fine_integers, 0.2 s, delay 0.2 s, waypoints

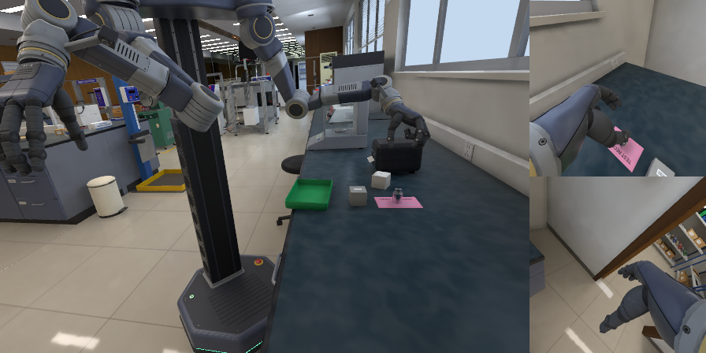R 400 -380 340, 0 0 -100, 88 -47 0, 96, tips 15 -12 123, 21 106 124, 4 106 125, -13 107 122, -28 104 102. L 498 424 194, 19 -54 -82, -97 -21 -9, 49, tips 15 -15 124, 24 -79 125, 6 -78 125, -10 -40 66, -21 -39 59. Camera 908 -315 417, -80 48 -36, 54 83 -10
39995,-38005,34004,26886,16169,-29,9600,1496,-1203,12307,2111,10564,12424,395,10633,12532,-1254,10668,12163,-2815,10436,10223,49792,42359,19378,21040,-17544,7352,4880,1527,-1468,12401,2383,-7856,12497,643,-7840,12503,-980,-4039,6610,-2107,-3941,5929

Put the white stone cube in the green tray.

39923,-38083,34013,26846,16241,47,9600,1492,-1200,12307,2112,10562,12425,393,10631,12533,-1256,10666,12164,-2816,10434,10224,48726,43025,18453,22691,-16091,6148,7524,1527,64,12402,2383,-9348,12498,643,-9395,12504,-985,-4031,6532,-2154,-3944,5796
